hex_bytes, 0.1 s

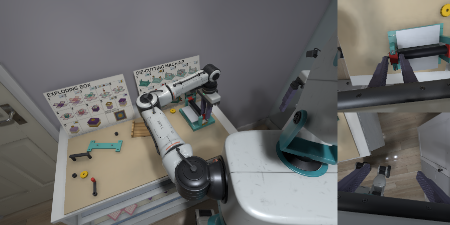R 511 528 499, 0 100 0, 100 0 -2, 128. L 156 680 619, 0 100 0, -42 0 91, 31. Base. Camera 784, -4 73 69, 100 6 0

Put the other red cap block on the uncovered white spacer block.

80080080080080080000081C7FB7738008007AB965800800800
